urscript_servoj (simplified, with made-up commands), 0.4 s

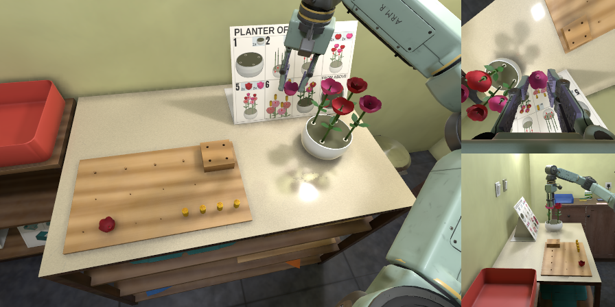R joints 36 110 -72 86 -70 108 -114, 730 92 263, 0 1 -100, 17 99 1, 33. Torso joints 616. Base. Camera 229 197 629, 59 3 -81, 13 -99 6
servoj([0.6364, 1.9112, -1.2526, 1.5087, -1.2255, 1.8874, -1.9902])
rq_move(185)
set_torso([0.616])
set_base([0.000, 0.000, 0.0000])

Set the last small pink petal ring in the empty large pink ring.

servoj([0.6453, 1.9081, -1.2846, 1.2428, -1.3276, 1.9392, -2.3655])
rq_move(197)
